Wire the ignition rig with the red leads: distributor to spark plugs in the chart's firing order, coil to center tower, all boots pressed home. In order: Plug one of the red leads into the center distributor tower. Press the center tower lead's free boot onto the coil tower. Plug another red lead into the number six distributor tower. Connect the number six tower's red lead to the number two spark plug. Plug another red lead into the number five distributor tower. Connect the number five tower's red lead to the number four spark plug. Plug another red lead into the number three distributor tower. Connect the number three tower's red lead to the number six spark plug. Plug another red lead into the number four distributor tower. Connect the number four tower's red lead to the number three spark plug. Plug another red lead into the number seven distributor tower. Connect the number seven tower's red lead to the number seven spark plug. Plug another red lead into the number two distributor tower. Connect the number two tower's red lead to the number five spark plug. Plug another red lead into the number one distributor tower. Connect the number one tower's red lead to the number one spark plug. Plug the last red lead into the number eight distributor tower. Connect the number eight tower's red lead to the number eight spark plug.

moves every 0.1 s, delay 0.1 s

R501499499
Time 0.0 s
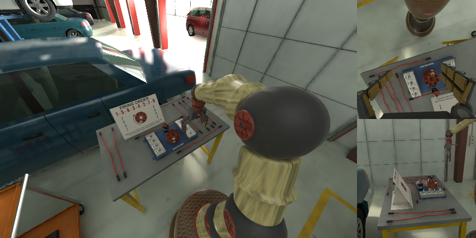C545 R524647372500600500405500468132e535531278

R501496499
R501490499e499493503
R501482499e499484503
R501475499e499478503
R501472499e500478502
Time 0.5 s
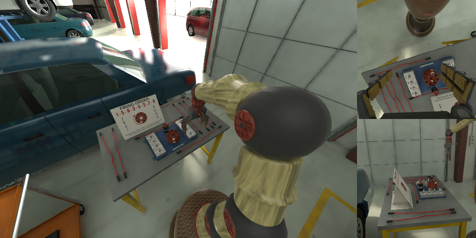C545 R524646372500600500405500468132e535531278

R500472499e500479502
R500475499e499479503
R501478499e499479504
R501478499e499479504
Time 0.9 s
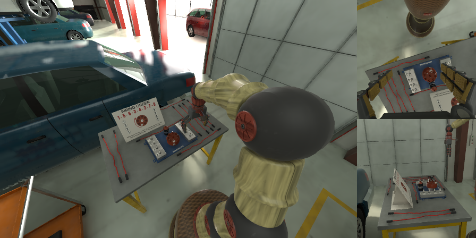C545 R524645372500600500405500468132e535531277

R501478499e499479504
R501477499e499479504
R501478499e499479504
R501483499e499480506
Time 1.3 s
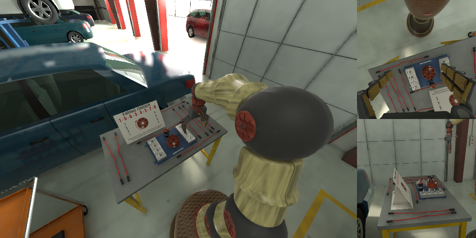C545 R524645372500600500405500468132e535531277

R501491499e499487506
hold
hold
hold
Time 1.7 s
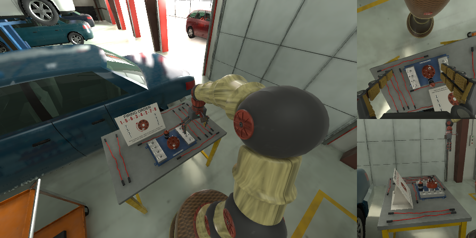C545 R524647372500600499405500468132e535531278

hold
hold
B501499500
B504495502
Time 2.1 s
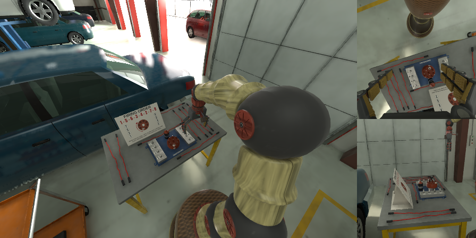C545 R525647372500600500405500468132e535531278

B509489504
B514482507
B519476509
R503499501 B524470512
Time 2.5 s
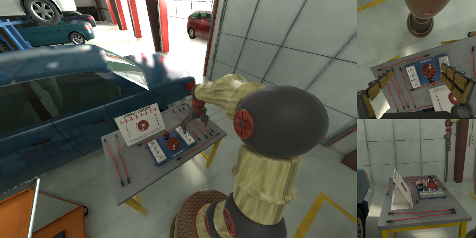C545 R525647373500600500405500468132e536531280

B528465514
B532459516
B536455517
B540451519
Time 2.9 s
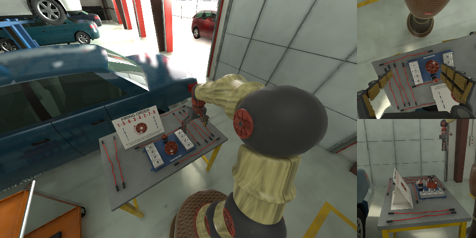C545 R525647372500600500405500468132e536531279

B543448520
B545445521
B546443522
B546442523
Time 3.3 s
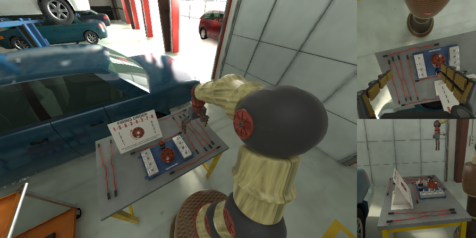C545 R524647372500600500405500468132e535531279

B547442523
B547443522
B546444521
B543446521
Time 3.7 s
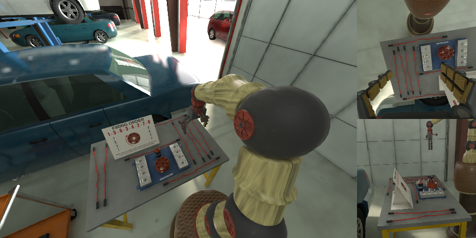C545 R524647372500600500405500468132e535531278

B541449520
B539452519
B536456517
B532461515
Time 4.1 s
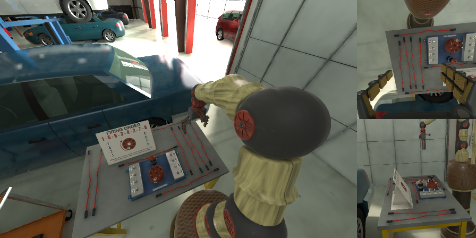C545 R524647371500600499405500468132e535531277

B527466513
B523471511
B518477509
B513484506
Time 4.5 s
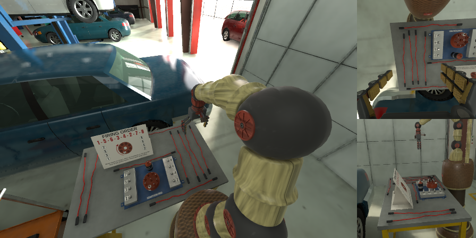C545 R524647371500600499405500468132e535531276

B507491504
hold
hold
hold
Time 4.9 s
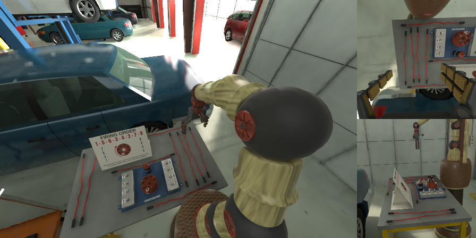C545 R524647371500600499405500468132e534531276

hold
hold
hold
hold
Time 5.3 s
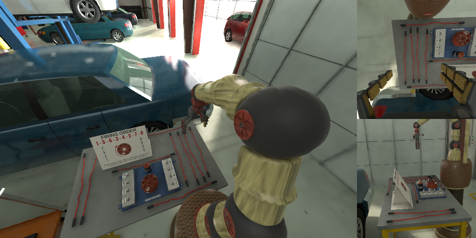C545 R524647372500600499405500468132e535531278

hold
R500501502500502500460
R500505508500504500460
R500512517501508501460
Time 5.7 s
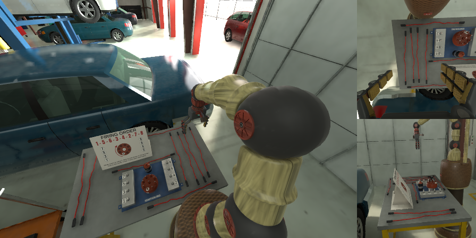C545 R524647372500600500405500469132e535531279

R499518526501512501500
R499525534501516501460
R499530541502519501460
R499532543503521502460
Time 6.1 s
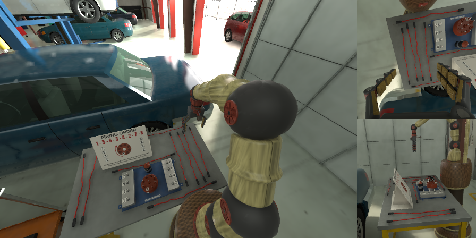C545 R524654382499600500401499484111e534535290

R498532544503521501460
R498531544504521501460
R497532544504521501460
R497532545504521501460
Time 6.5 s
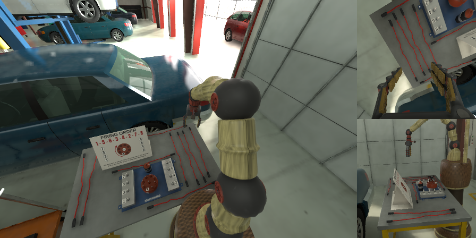C545 R523668399498600502401498514082e532543308

R497532545503521501462
R497533545504521500500
R498533544505522499500
R499534543506521499500
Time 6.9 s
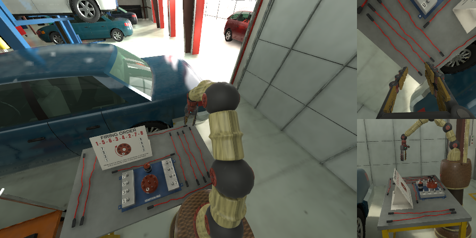C545 R522682418499600506409497542047e531555325

R500533542507521498500
R501535542507521497500
R500534543508521497500
R501536542507521496500
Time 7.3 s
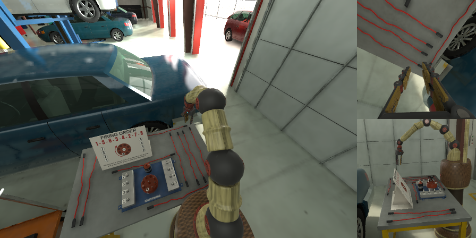C545 R522696435505599512426496567036e528570338

R501535542507521496500
R501536542507521495500
R500534541506520495500
R500529536505518495500
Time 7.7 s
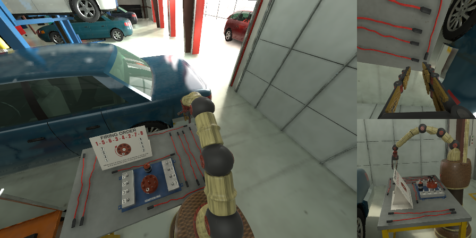C545 R523711452515598516448494585036e524589350

R501523529505515496500
R501515520504510497500
R500508511503506498500
R500502504502503499500
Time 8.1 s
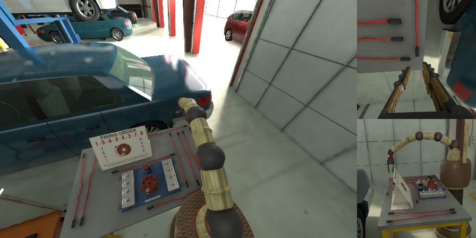C545 R524722464524596516467492594036e521609358

hold
hold
hold
hold
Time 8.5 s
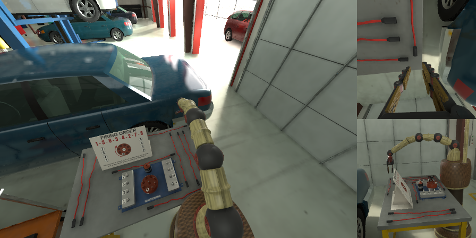C545 R524723466525595517469491595036e521611359

R500497499
R500496499
hold
hold
hold
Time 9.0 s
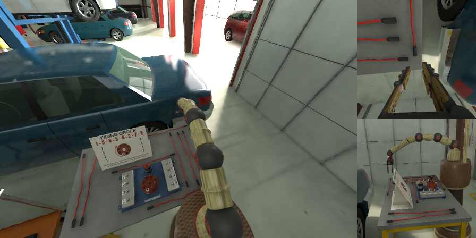C545 R524723466525595517469491595036e521611359

R498504498
R494511497
R488523495500501499500
R485531495
R485536495
